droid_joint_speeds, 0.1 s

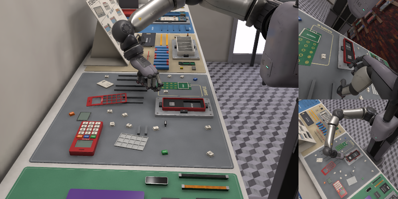R joints 108 25 57 77 147 80 73, 466 -44 43, 2 -6 -100, -79 60 -5, 24, tips 14 14 91, 13 64 92, 5 37 62, -8 34 55. Torso joints 726. Base. Camera 417 764 473, 5 -86 -50, -100 -6 -1

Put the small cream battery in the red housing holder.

[-0.20, 0.39, 0.24, -0.25, -0.09, -0.47, 0.89, 0.70, 0.000, 0.000, 0.000, 0.000, 0.000, 0.000, 0.000, 0.000, 0.000, 0.000, 0.000, 0.000, 0.000, 0.000, 0.000, 0.00]
